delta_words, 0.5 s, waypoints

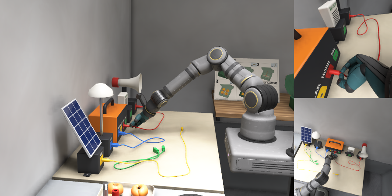R -73 546 1568, -77 60 -20, 17 50 85, 0, tips 13 31 91, 16 45 93, 6 37 53. Base. Camera 579, 0 25 97, 100 -1 0

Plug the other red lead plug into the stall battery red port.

R right 3 near 1 tipaway 0 open 1t505524482i506478481m500500500 B500500500
